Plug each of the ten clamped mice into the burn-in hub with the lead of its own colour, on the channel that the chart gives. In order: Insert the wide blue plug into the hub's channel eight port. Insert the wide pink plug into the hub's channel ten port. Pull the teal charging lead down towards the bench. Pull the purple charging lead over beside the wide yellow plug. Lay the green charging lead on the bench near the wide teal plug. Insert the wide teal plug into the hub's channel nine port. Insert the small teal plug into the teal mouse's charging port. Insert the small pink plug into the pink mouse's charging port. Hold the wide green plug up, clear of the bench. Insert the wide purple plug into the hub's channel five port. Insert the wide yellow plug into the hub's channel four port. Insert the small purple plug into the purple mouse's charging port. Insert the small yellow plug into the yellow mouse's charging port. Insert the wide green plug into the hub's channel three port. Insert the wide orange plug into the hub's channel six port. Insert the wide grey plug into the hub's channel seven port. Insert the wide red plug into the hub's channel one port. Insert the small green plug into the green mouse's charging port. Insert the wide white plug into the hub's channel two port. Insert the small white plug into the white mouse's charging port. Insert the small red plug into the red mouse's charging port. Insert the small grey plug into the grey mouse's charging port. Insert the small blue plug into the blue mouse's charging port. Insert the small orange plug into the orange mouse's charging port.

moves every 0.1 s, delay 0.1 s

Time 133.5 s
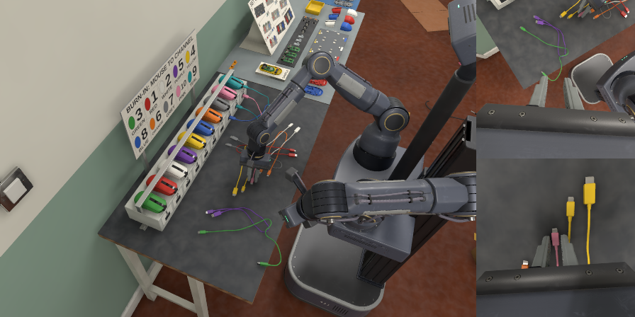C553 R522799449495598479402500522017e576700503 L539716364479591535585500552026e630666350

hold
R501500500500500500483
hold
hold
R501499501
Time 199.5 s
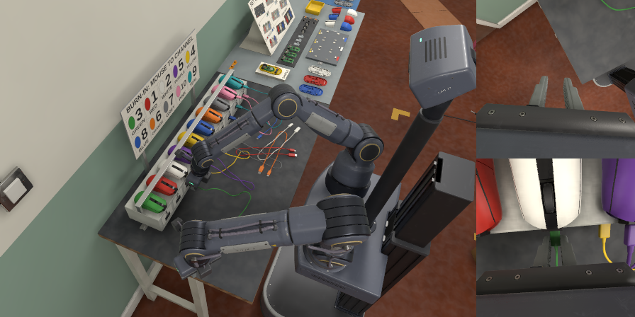C553 R465792436480598509539499592015e542696452 L479743335496600507585500552025e556659330

R493499504
R493499505
R492499505
hold
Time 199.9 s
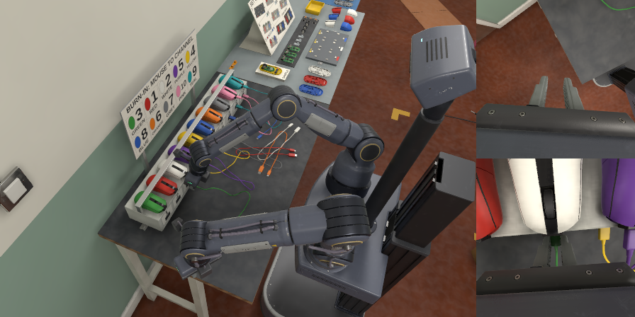C553 R464792436481598509539499592015e541697453 L480743335496600507585500552025e556659330

R496499503500500502500
R500499501
R503499500
R504499500e502497504
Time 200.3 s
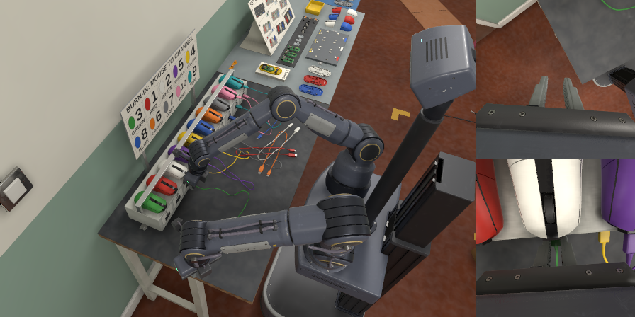C553 R464792436480598509540499592015e541697453 L479743335496600507585500552025e556659330

hold
hold
hold
R502499500500500500500
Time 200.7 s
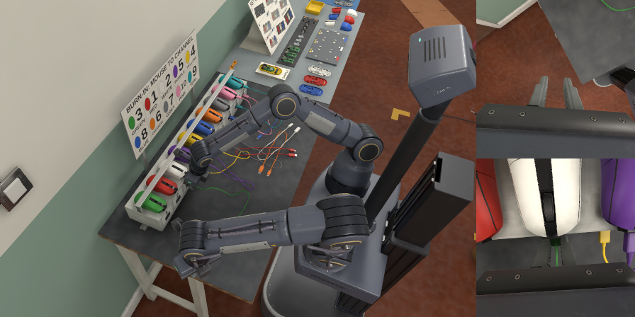C553 R464792436479597509539500592015e541696454 L479743335496600507585500552025e556659330

hold
hold
hold
R501499500
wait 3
R501499500500500501511
hold
hold
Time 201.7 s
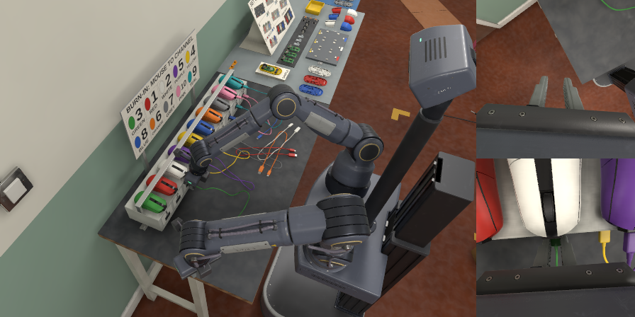C553 R464792436479597509540500592015e541697454 L479743335496600507585500552025e556659330

hold
hold
hold
R503497501
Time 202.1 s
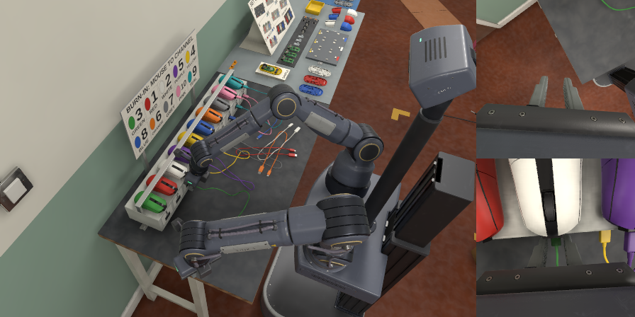C553 R464792436478597509539500592026e541696453 L479743335496600507585500552025e556659330

R506488499500500499500
R510475497
R513459495
R517451496500498500500
